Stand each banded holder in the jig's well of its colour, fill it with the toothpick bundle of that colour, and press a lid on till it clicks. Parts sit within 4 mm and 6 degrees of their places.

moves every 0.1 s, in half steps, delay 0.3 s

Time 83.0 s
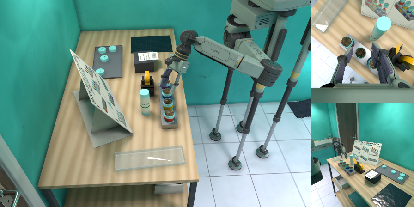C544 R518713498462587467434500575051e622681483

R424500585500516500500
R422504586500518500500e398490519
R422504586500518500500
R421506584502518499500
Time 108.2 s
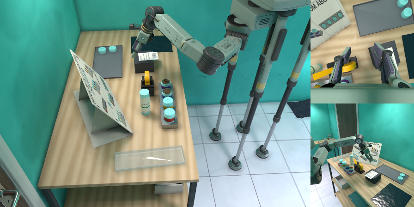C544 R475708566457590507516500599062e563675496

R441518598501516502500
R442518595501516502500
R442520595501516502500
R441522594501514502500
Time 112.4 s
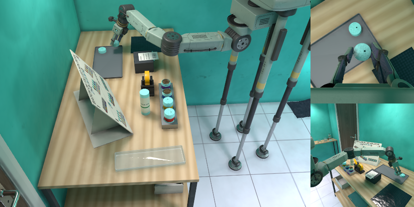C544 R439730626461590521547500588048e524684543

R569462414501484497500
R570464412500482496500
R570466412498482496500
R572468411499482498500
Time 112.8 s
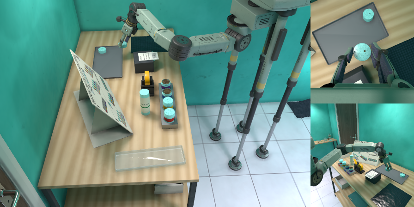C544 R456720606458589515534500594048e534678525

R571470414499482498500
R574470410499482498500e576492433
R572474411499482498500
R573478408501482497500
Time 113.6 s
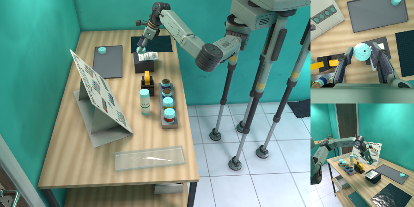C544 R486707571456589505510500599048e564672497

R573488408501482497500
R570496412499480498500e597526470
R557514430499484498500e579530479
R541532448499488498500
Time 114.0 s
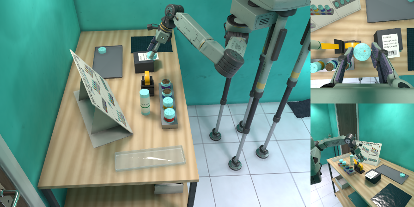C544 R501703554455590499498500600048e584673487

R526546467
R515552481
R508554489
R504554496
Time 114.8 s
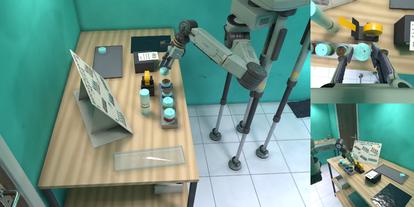C544 R515717536457590494487500599048e607686482

hold
R500500500
hold
hold
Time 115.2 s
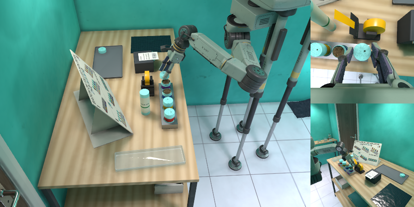C544 R515722536457590494487500599048e607688482

hold
R502500486
R503502470
R506502450
R508502436
R509502428
R508504431
R506510445
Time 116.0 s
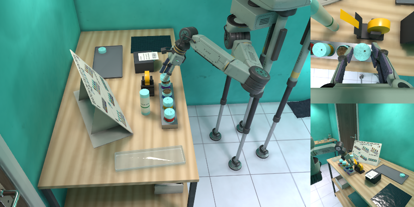C544 R516722531457590494487500599048e612690481

R505516464
R501522484
R500524496
R500528500
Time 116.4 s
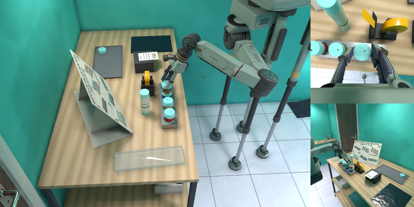C544 R518723518457590494487500599048e622694482

R500526500
R500524500
R500520500
R500518500
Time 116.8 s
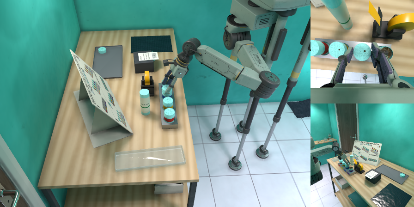C544 R518727515457590494487500599048e624697483

R500524500
hold
hold
hold
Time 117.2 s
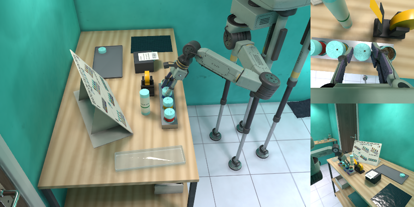C544 R518731515456589494486500599048e625699483

R498510501
R498502501501500497510
R498500501501500497500
hold
R501496502
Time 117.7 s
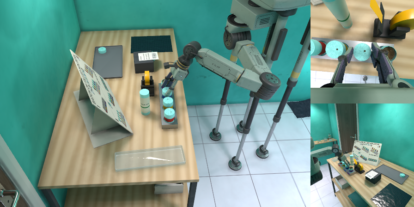C544 R519731515455589493486500599048e625700483

R500496500
R500486500
R500468500e493488499
R500438500e487472497
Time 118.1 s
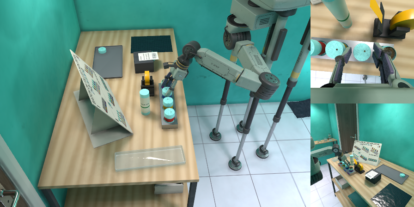C544 R518731515456590494486500599059e624699483

R500412500
R495396507
R485396519500500500503
R463418543500504500500
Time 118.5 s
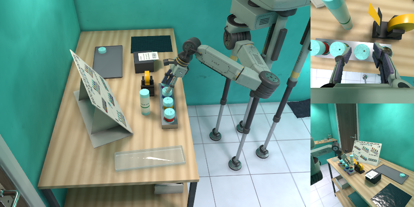C544 R518724515457590494486500599059e623696482

R442448567500508500500
R425482584501510502500
R424504586501510502500
R425514588501510502500
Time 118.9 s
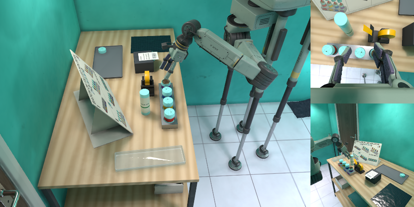C544 R515704519456590494487500599062e615683482

R425516588499508503500
R424518589499508503500e397490531
R425518588502510504500
R425518588502510504500
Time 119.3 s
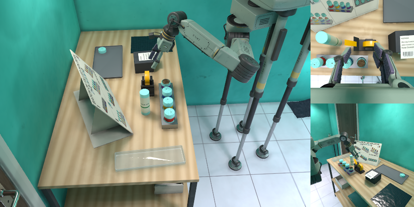C544 R502702534456590497493500600062e594676485

R425520588501510502500
R424522589499510503500
R425524588499510503500
R424524586502508504500
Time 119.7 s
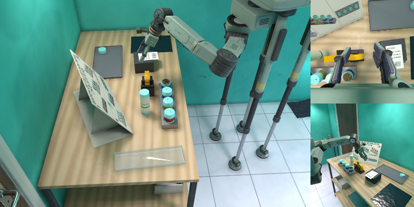C544 R484706554455589501500500600062e573673491

R426526586502508504500
R424530586502510504500
R425532588499510503500
R424534586499510503500
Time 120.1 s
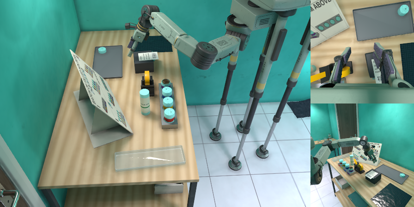C544 R468710572455589503507500600062e554672503

R428534585500510504500
R427536583502510504500
R426538586502510504500
R425538584499508503500
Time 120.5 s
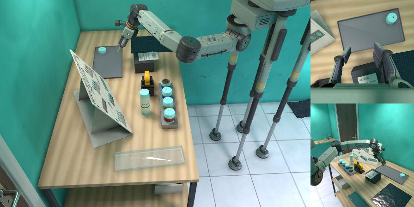C544 R454716588454589506513500599062e539675518

R426538586500508504500
R428538585502510504500
R429540582502510504500
R431538577499510503500
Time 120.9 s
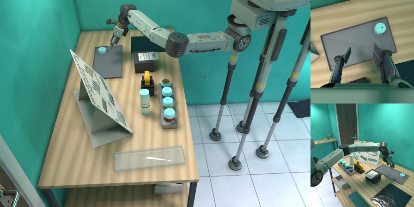C544 R439722604454588509519500598062e528679536

R437538571499508503500
R457534548
R479532521500502504500
R490520503
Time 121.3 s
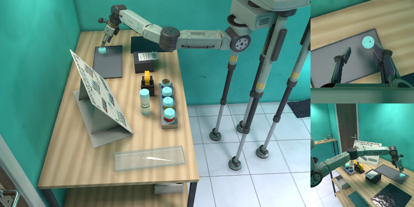C544 R423731623454588513526499596062e520685558

hold
R499504498
hold
hold
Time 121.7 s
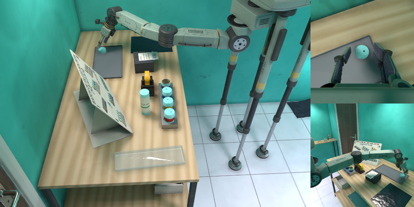C544 R417736630453587514529500596062e519688570

hold
R500500500
hold
R500502500
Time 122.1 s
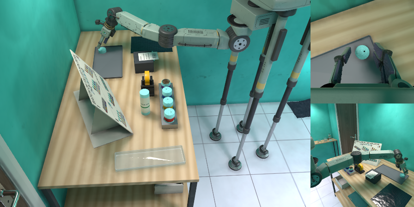C544 R417737630453587514529500596062e519689569

R500510500
R500520500
R500530500
R500534500
R500530500
R500522500500500500477
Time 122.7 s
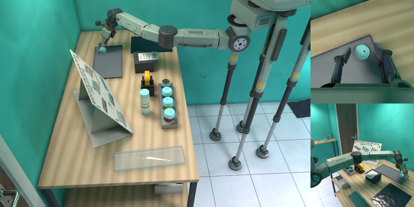C544 R417739630453587514529500596062e519690569

R500512500
R500502500
hold
R500498500
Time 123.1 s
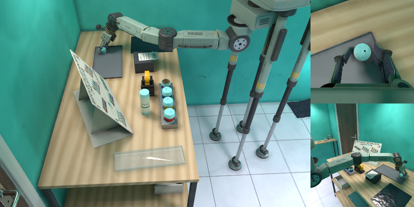C544 R417745630453587514529500596059e519692569

hold
hold
hold
hold
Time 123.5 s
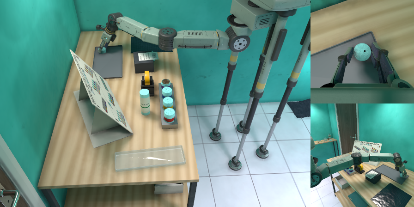C544 R417745630453587514529500596049e519693569

R500486500
R504468498
R512440492
R524424481
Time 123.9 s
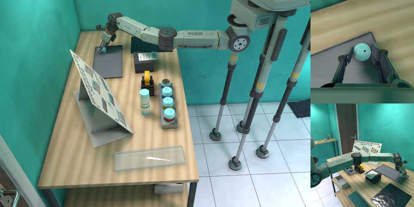C544 R417745630453587514529500596048e519693569

R545420464502496499500
R566430448501492497500
R578446437499490498500e524468395
R583458432499490498500
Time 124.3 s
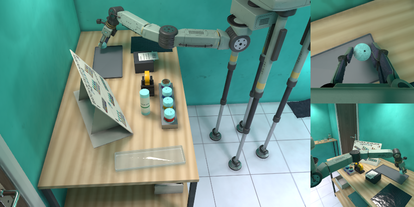C544 R420732627452587514528500596048e519687565

R586466431499490498500
R586466431501490497500
R589466432500490496500
R588468430500490496500
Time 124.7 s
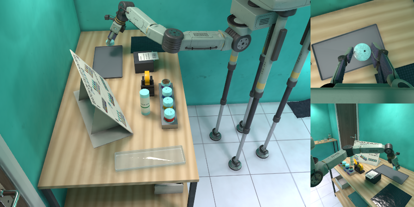C544 R436721615451586511522500598048e525680544

R588470430499490498500
R588472430499490498500
R589476432501490497500
R590478429501488497500
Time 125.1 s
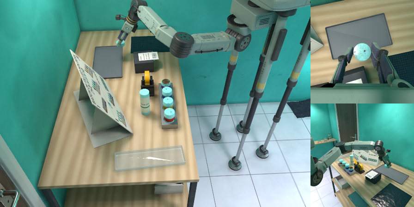C544 R452715603451587508516500599048e534674526

R588482430499490498500
R592482428498490496500e571496436
R591486431500490496500
R590488429501490497500
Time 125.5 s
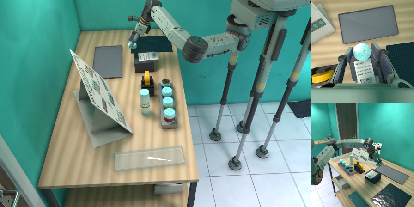C544 R470710590450587505509499600048e547670510

R590490429499490498500
R590490429499490498500
R588494430499490498500
R583502432501490497500
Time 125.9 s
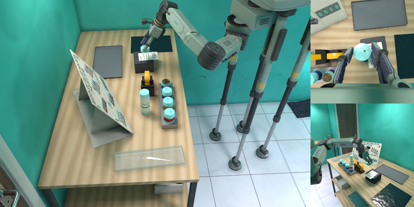C544 R492706574450587501502500600048e564670497

R567518447501490497500
R550534462
R531546476
R517550485
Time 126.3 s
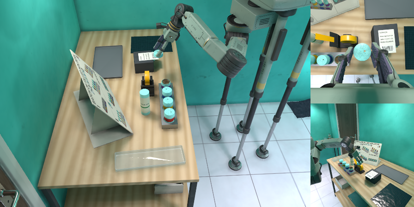C544 R510706560451587497495500600048e584672488

R510546493
R504536498500498500500
R502520499
R500506500
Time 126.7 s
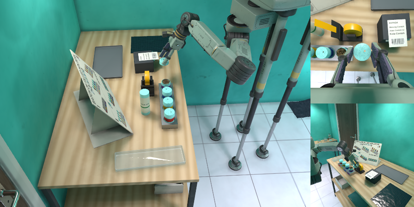C544 R515715556451587497493500600048e594679484

hold
hold
hold
hold
hold
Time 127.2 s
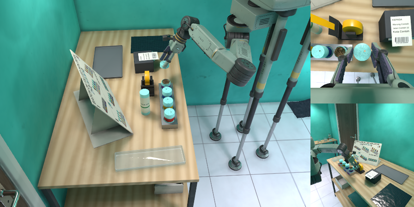C544 R516719556451587496492500600048e595681484

R501502488e513514494
R502504472e527524491
R501504453
R503504438
R504506431
R505508433
R502512445
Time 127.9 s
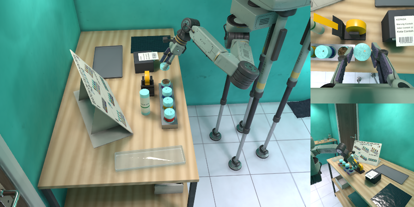C544 R516719550451587496492500600048e599685482

R503516461
R501522479
R500524491
R499526498
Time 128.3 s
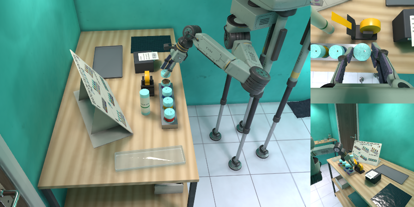C544 R517720538451587496492500600048e612691481

R500526500
R500526500
R500524500
R502522499
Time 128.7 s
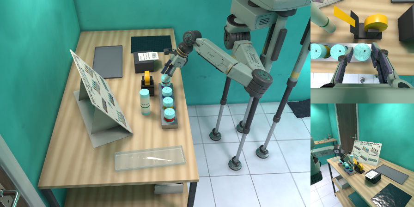C544 R517726534451587496492500600048e615694481

R500522500
R500520500
R500524500
hold
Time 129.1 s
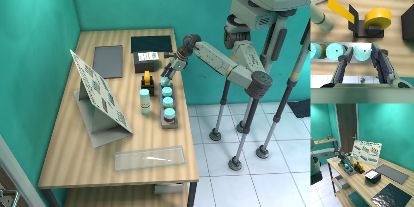C544 R517730534451587496492500600049e616697482

R498522501
hold
hold
R498510501
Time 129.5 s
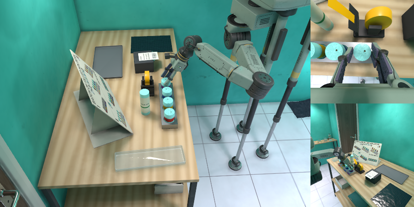C544 R517731534450586496492500600049e617698482

R498500501500502496510
R498500501
R498498501
hold
R500496500
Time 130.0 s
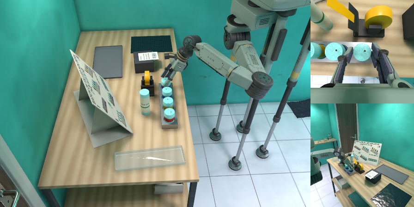C544 R517731534451587496492500600050e616697482

R500490500
R500478500500500500540
R500458500500500500540
R501438497500500500540
